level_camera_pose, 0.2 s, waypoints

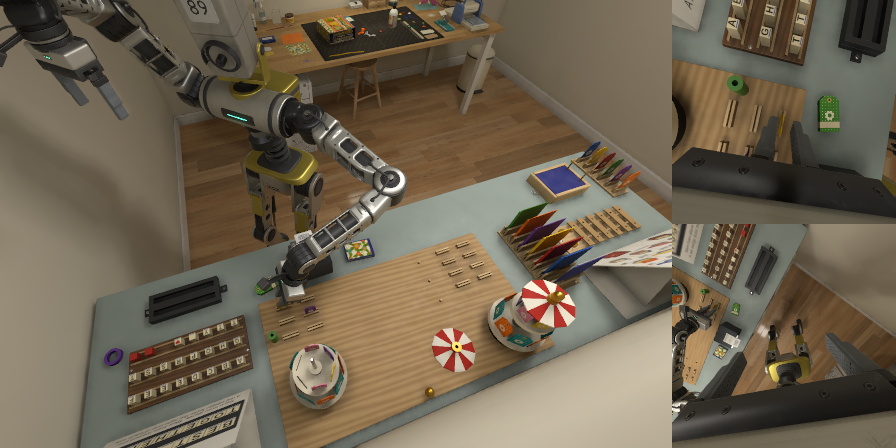R -493 356 556, 0 100 0, -90 0 44, 110. L -178 837 327, -39 91 -14, -33 0 94, 20. Base. Camera 921, -2 82 58, 100 2 0
R377589389500600500410500544110 L455709332461591486467500594020 B500500500

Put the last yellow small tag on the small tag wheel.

L455710332461591486467500594020
